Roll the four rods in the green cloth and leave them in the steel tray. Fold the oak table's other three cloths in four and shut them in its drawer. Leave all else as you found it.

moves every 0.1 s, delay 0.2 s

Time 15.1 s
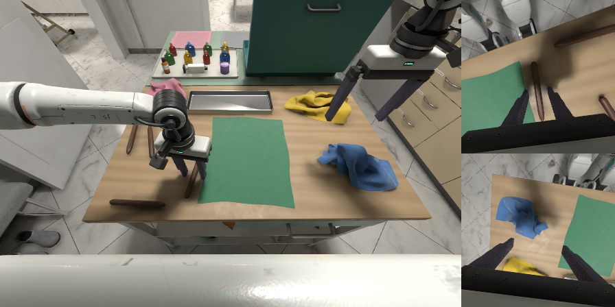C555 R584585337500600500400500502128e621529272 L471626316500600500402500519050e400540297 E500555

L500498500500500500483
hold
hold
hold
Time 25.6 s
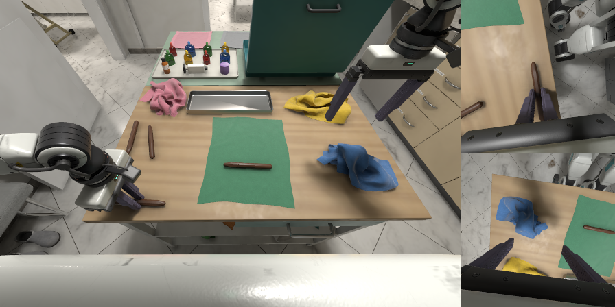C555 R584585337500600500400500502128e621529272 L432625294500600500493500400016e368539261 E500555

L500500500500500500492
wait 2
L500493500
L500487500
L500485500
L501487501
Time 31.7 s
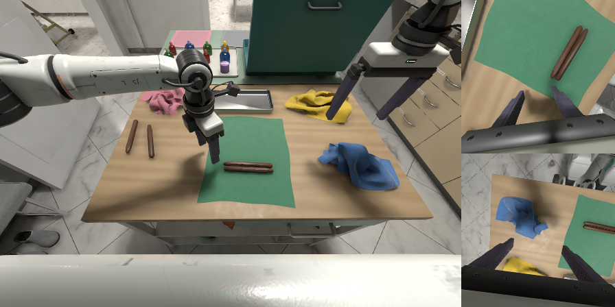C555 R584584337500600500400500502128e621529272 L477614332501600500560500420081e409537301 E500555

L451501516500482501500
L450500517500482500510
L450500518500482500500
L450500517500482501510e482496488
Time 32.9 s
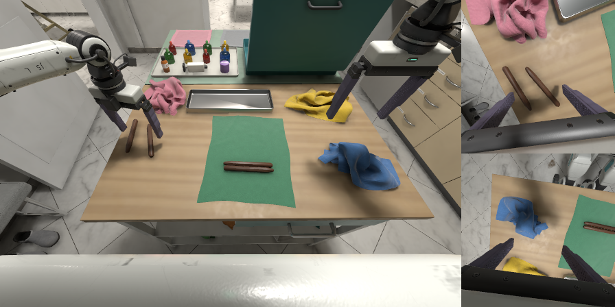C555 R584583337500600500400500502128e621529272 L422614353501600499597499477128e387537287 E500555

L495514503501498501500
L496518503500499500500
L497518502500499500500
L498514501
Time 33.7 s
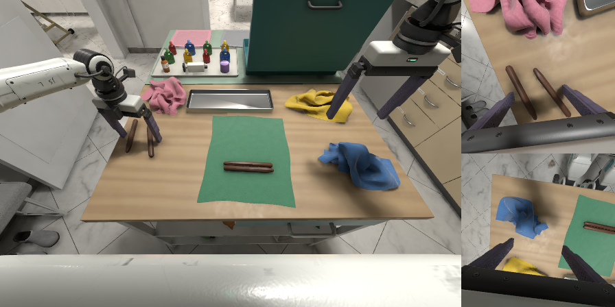C555 R584583337500600500400500502128e621529272 L419624354500600500598500481128e388541288 E500555

L500499500500500500490
hold
hold
hold
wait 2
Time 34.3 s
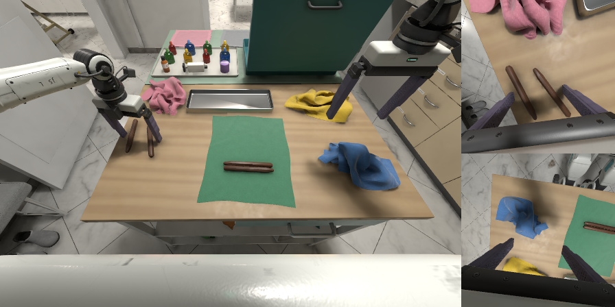C555 R584583337500600500400500502128e621529272 L419624354500600500598500481124e388541288 E500555

L500500500500500500490
hold
hold
hold
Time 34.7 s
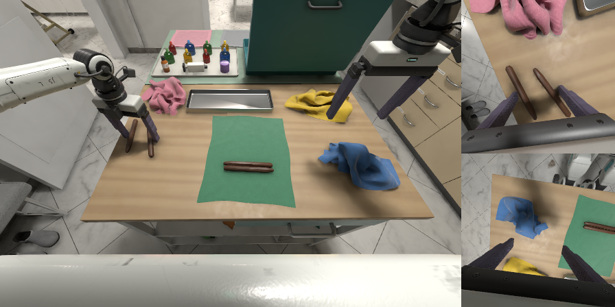C555 R584583337500600500400500502128e621529272 L419624354500600500598500481108e388541288 E500555

L500500500500500500490
hold
hold
hold
L500500500500500500490
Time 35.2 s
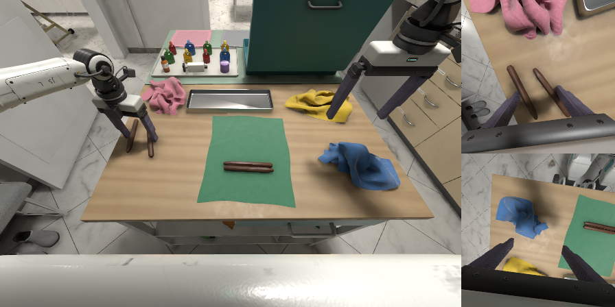C555 R584583337500600500400500502128e621529272 L419624354500600500598500481098e388541288 E500555

hold
hold
hold
L500500500500500500490
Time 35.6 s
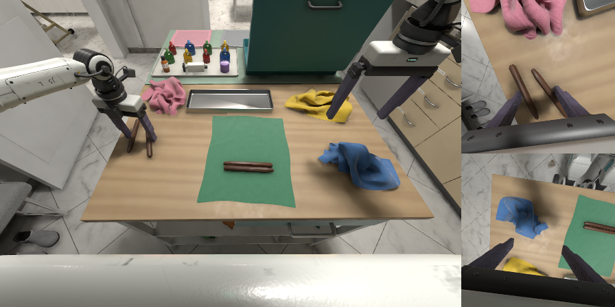C555 R584583337500600500400500502128e621529272 L419624354500600500598500481088e388541288 E500555

hold
hold
hold
L500500500500500500490
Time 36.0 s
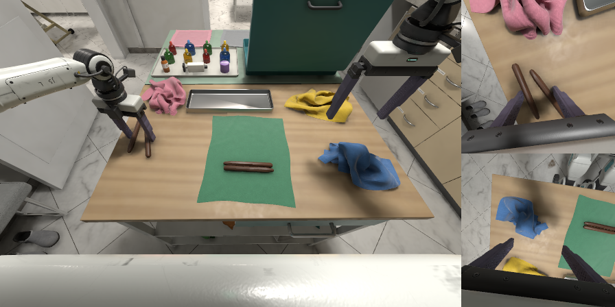C555 R584583337500600500400500502128e621529272 L419624354500600500598500481078e388541288 E500555

hold
hold
hold
L500500500500500500490
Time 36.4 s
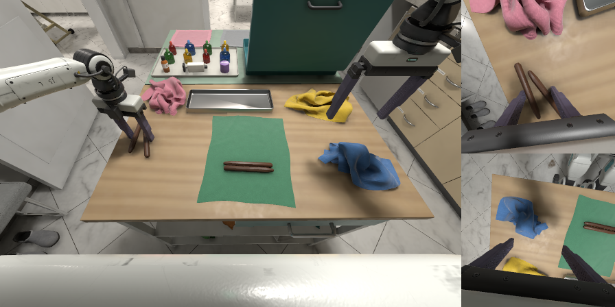C555 R584583337500600500400500502128e621529272 L419624354500600500598500481068e388541288 E500555

hold
hold
hold
L500500500500500500490
hold
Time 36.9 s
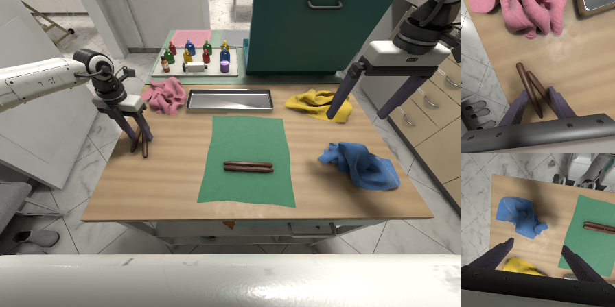C555 R584583337500600500400500502128e621529272 L419624354500600500598500481058e388541288 E500555

hold
hold
L500500500500500500490
hold
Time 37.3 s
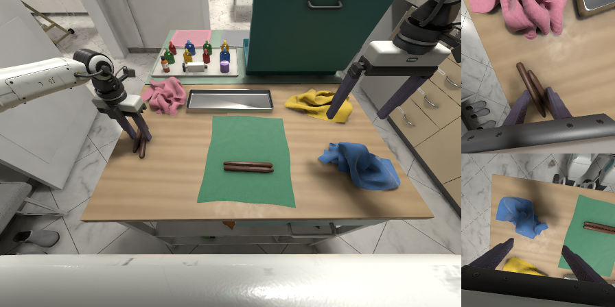C555 R584583337500600500400500502128e621529272 L419624354500600500598500481048e388541288 E500555

hold
hold
L500500500500500500490
hold
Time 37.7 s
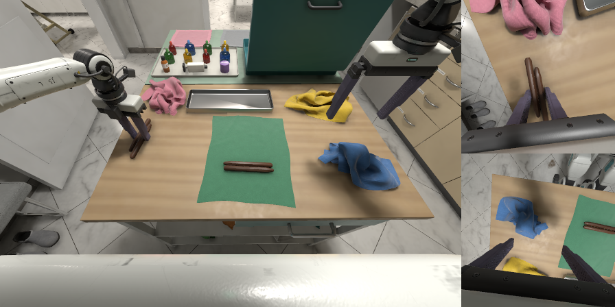C555 R584583337500600500400500502128e621529272 L419624354500600500598500481038e388541288 E500555

hold
hold
hold
L500500500500500500506
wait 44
L500500501500500500490
hold
hold
hold
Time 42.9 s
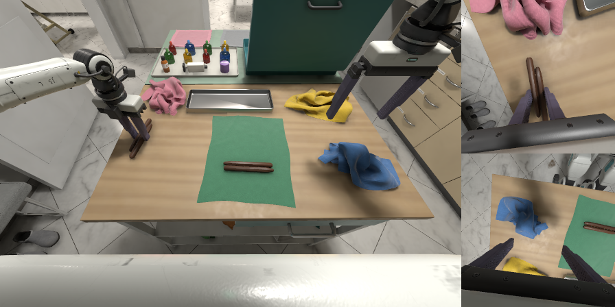C555 R584583337500600500400500502128e621529272 L419624355500600500598500481033e388541288 E500555

hold
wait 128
R500501498500504500495 L500493500500497500500
R499501497500509500491 L500486500500495500500
R499502496500511500500 L500480499500494500500
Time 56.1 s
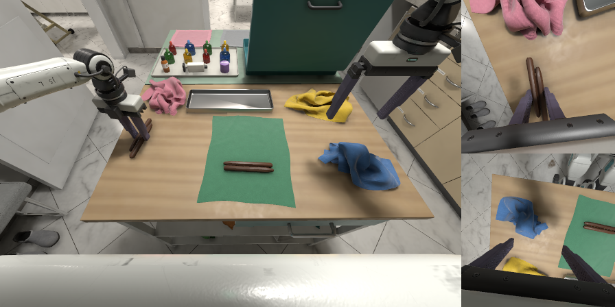C555 R584583336500600500400500504128e621529272 L419623355500600500599500483032e388541288 E500555

R499502496500512500486 L500479499500493500500
R499502495500514500500 L500483500500491500500
R499502495500515500496 L501488500500491500500
R499503494500515500500 L503493499500490500500
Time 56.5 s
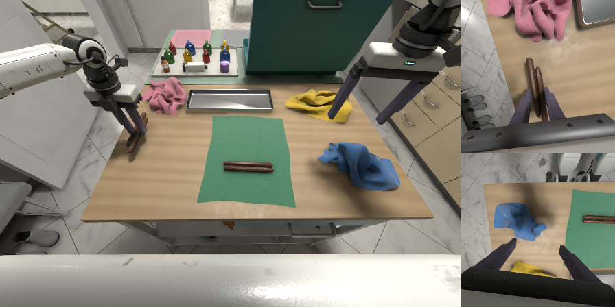C555 R584584334500600500403500523114e622529271 L419614354500600500600500494032e387537287 E500555

R499503494500516500495 L507497498500489500500
R499503494500517500500 L514500495500487500500
R499503493500518500495 L521500493500485500500
R499503493500518500500e504498494 L526500491500484500500e504495505
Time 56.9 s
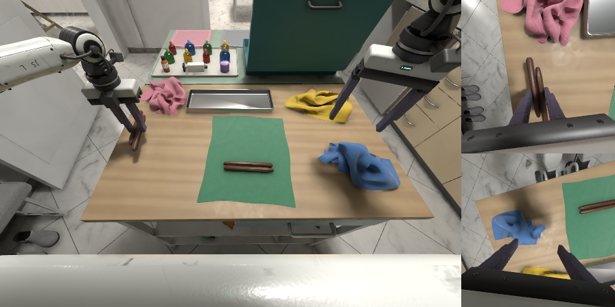C555 R583585332500600500411500546105e623530269 L422613353500600500599500512032e387537287 E500555

R499503493500518501496 L531500490499484500500
R498503494500519501500 L535500488499483500500
R498504493499519500496 L537500487500483500500
R498503493499519500500 L539500486500483499500
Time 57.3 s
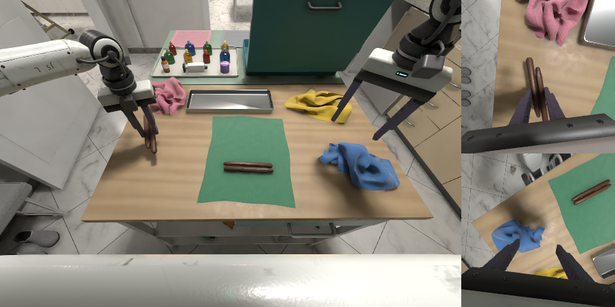C555 R583587329500600501428499570096e625530267 L435613349500600500593500536032e390536290 E500555

R499503493500519500496 L541500486500482499500
R499503493500518500500 L543500485500481500500
R499503493500518500496 L544500485500482500500
R498503494500519500500 L544500485499482500500
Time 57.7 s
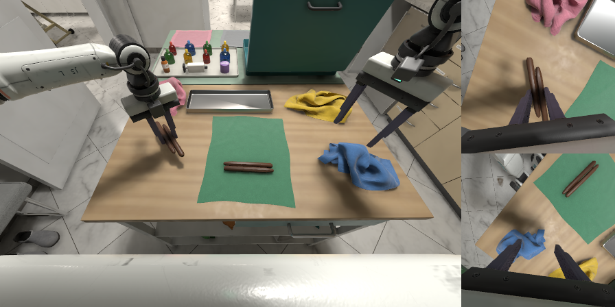C555 R582589326500600500451500587088e626531265 L453613342500600500580500560032e396536294 E500555

R499503494500519500496 L543500485499482499500
R499503493500518500500 L544500485500482499500
R499503493500518500496 L544500485500483500500
R498503494500519501500 L543499486500484500500
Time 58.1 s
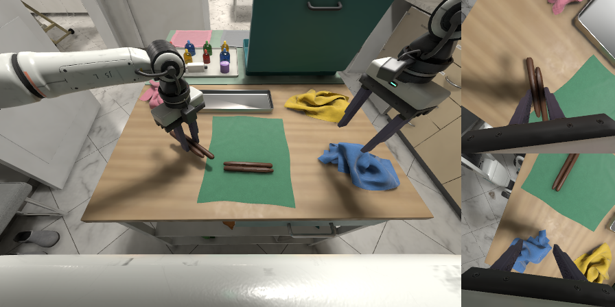C555 R581590323500600500478500598080e627531264 L473613335500600500560500580032e407537300 E500555

R498503494500519501496 L542500487500484500500e529497510
R498503493500518500500e502498496 L540500487500484499500
R499503493500518500496e501497497 L538499487500485499500
R499502493500519500500 L536500488500486500500
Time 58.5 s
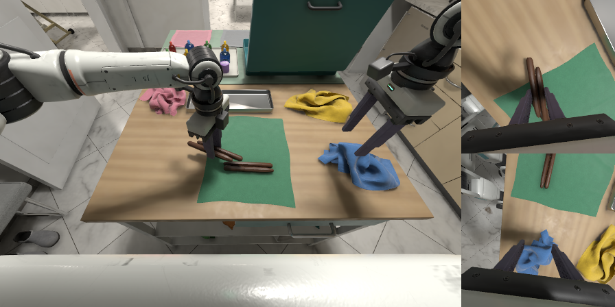C555 R580592320500600500507500600072e628532262 L491613328500600500539500592032e421536304 E500555

R499503493500519500495 L534500489500487500500
R499503493500519500500 L530500490500489500500
R498503493500518500495 L525500492500491500500
R498503494500518500500 L518500494500492499500
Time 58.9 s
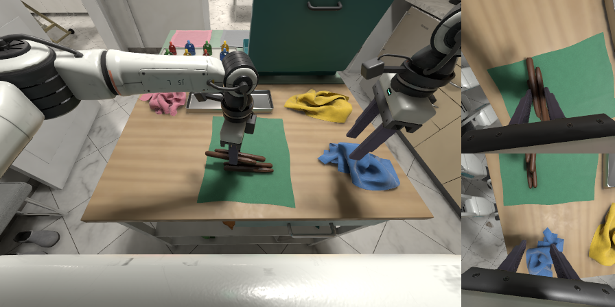C555 R580593317500600500536500593063e629532260 L506613323499600500520500598032e434537306 E500555

R499503494500518500496 L513500496500494499500
R499502494500516500500 L508501499500496500500
R499502495500515501495 L504503500500498500500
R498503495500515501500 L503505500501498500500
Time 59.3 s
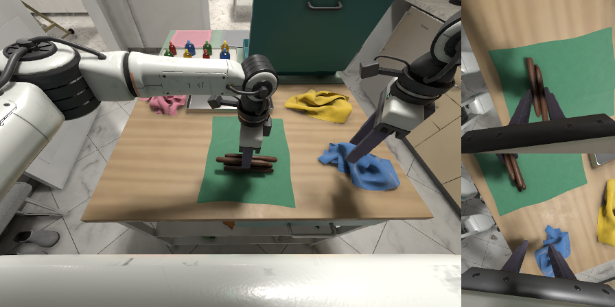C555 R579594314500600500559499580054e629532258 L513613321500600500511500599032e440537306 E500555

R498503495500514500496 L502507500
R499502495499512500500 L502509499500499500500
R500502496499511500495 L502509500
R500501496500510500500 L502507500500499500500
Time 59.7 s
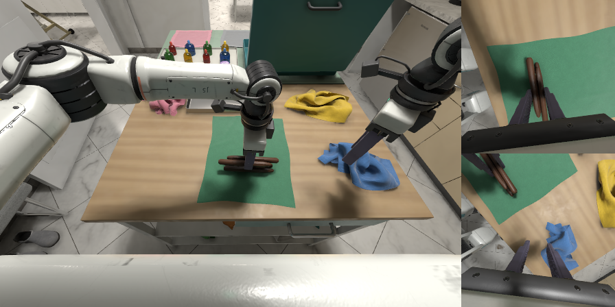C555 R579595312500600500575500566045e630533257 L514616321500600500508500600032e441539306 E500555

R499501497500508500500 L501505500
R499501498500504500500 L501503500500499500500
L500501500
R500500500500500500500
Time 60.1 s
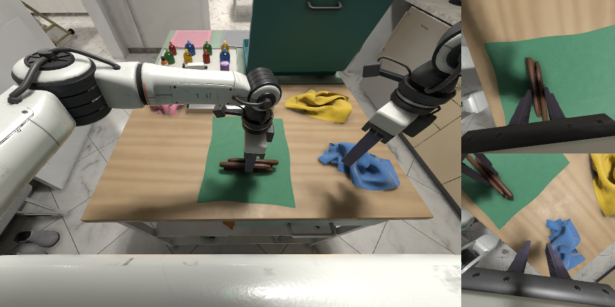C555 R578596311500600500582500557040e630533256 L514619321500600500507500600032e442540306 E500555

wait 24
L500501500
hold
L500501500500500500505
hold
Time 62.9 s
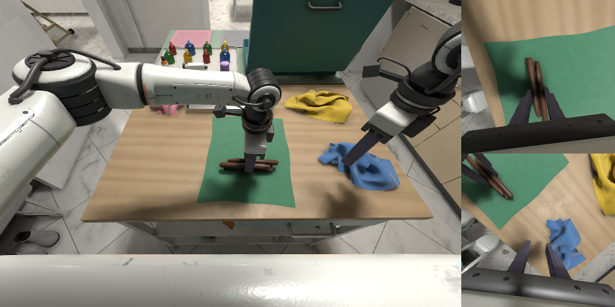C555 R578596311500600500582500557040e630533256 L514619321500600500507500600032e442540306 E500555

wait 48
L500500500500500500523
hold
hold
hold
hold
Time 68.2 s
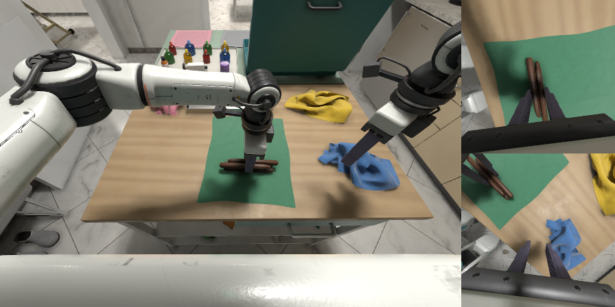C555 R578596311500600500582500557040e630533256 L514619321500600500507500600034e442540306 E500555

hold
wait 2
R498501499500505500500 L500494500
R495503498500509500500 L500487500
R493505497500511500500e499497502 L500483500
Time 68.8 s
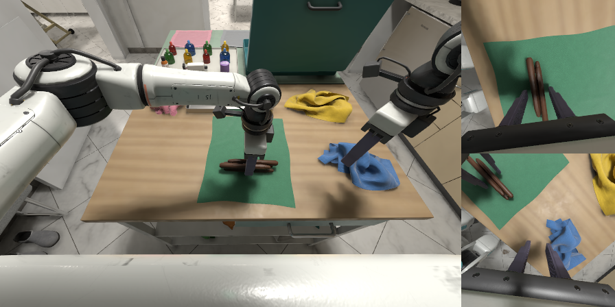C555 R578596311500600500583500556040e630533257 L514619321500600500507500600055e442540306 E500555

R492505496501513500500 L500482500
R492505496501515500500 L500485500
R491506495500516500497 L500489499500500500497
R490506495500517500500 L498494498
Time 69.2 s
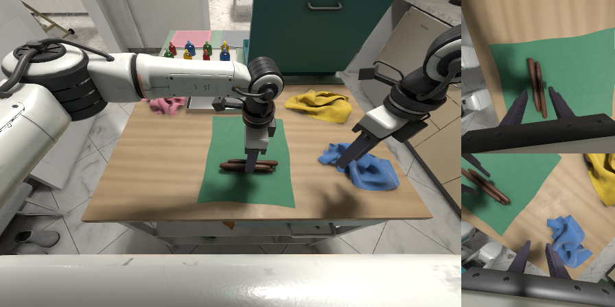C555 R575598309500600501592500539040e630533257 L514612321500600500507500600055e441536306 E500555

R490506495500518500500 L495498497
R489506495500518501500 L492500494
R489506495501518501500 L489501491500500500493
R490506495501518500500 L486502489e485497500
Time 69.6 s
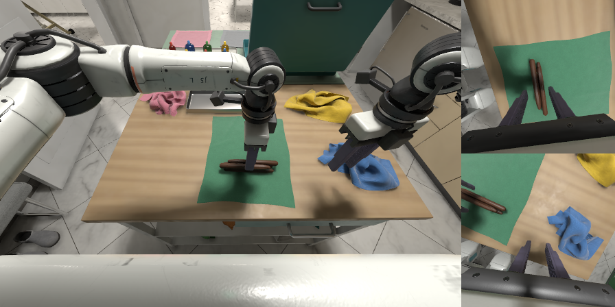C555 R571601307500600501599500513037e629534259 L513610320500600500507500600052e439535306 E500555

R490506495500518500500 L485503488500501500500e490470498
R489507495500518500500 L484504486e498436492
R490507494500518501500 L481502486499499500496e500438488
R490505495501519501500 L480501486499499500500e499454487
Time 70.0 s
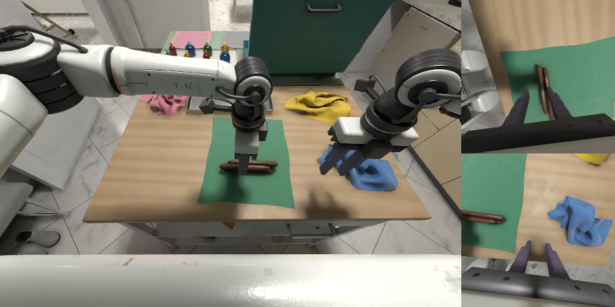C555 R566604305500600502599500485037e628535262 L507612315500600501508499600047e435521305 E500555

R489506495501519500500 L480503486499500500497e500464488
R489507495500518500500 L481503485e501469488
R490506495500518501500 L481503485500500500500e501473487
R490506495501518501500 L481503486e502475487
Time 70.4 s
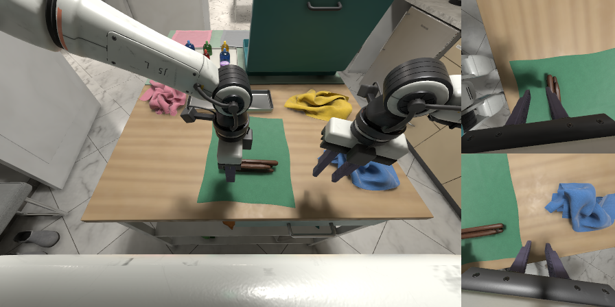C555 R561606303500600502591501458037e626536265 L498612309500600500507500600040e435503299 E500555

R489507494501518501500 L482503486500500500496e503478488
R489507495500518501500 L484504487e503483490
R489507495500518500497 L486504488499500501497e503487492
R489507495500519500497 L488504490e505489493
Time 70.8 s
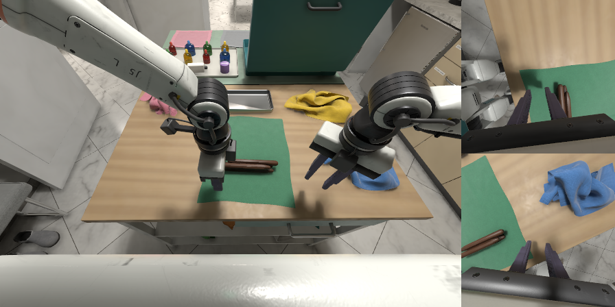C555 R556609300500600503576502435037e625537268 L489614303501600501507499600036e435494294 E500555

R490507495500519501497 L489504492e506490493
R490507495501518501500 L492503494e505492494
R490507495501518501500 L495503496e506494496
R489507495500518501500 L497504498501500500500e508496497
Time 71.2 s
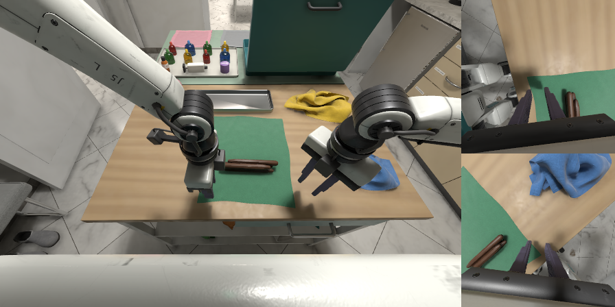C555 R552612298500600503554503416034e622539272 L484615299500600500507500600033e438489291 E500555

R489508495500518501500 L498505498e509496497
R490508495501517501500e493502508 L498505498e513496496
R491507495500516501500 L499505499501500500500e515495495
R492507496500515501500 L499505499502500500500e517495495
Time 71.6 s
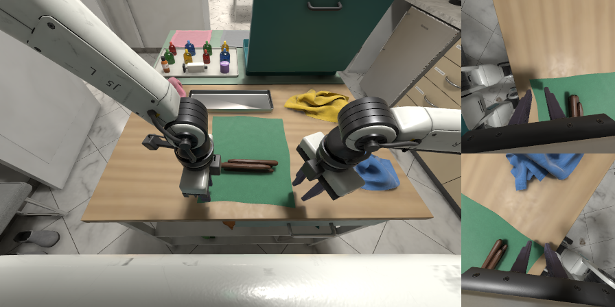C555 R547616296500600504529504404034e619540275 L483617297500600501507499600033e442487289 E500555

R493507496500514501500 L499505499e517495494
R494506497500510501500 L499504500501500500500e514497495
R494504498500506500500e496512502 L500503500e509499497
R495504499501505500500e497535496 L500502500
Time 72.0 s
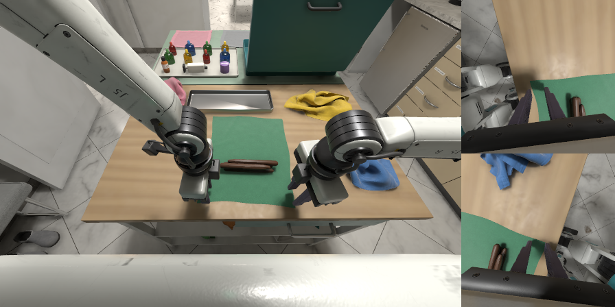C555 R543619294500600505507505400034e617542278 L482619297500600503507497600033e449485287 E500555

R496504499501505500500e497555488 L500502500
R497505499500506500500e491557486
R499505499500506500500e492544486
Re496522491 L500500500
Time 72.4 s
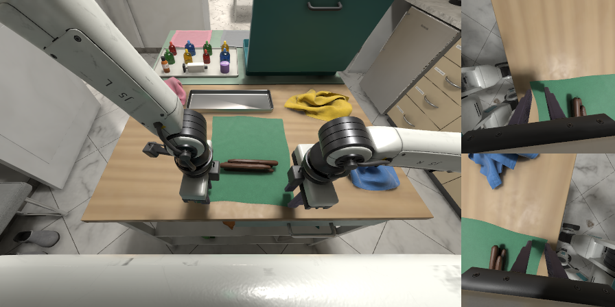C555 R541620294500600505499505400034e614562274 L482620297500600503507497600033e450485286 E500555

R500501499
hold
hold
R500500500500496500500 L500501500501505500500
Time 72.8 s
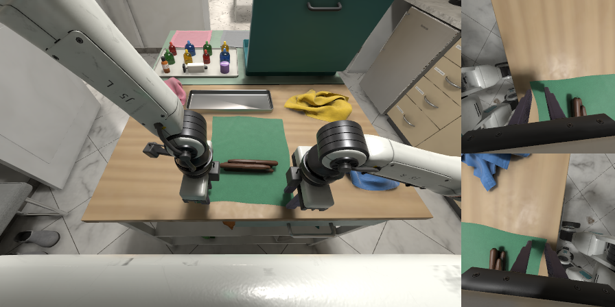C555 R541622293500600505495505400034e613568272 L482620297500600503507497600033e450485287 E500555

R500501500499491500500 L500502500501510500500
R501502500499488499500 L499503500500512501500
R501502501499486499500 L499503501500514501500
R500501501500486500500 L499503501500515500500
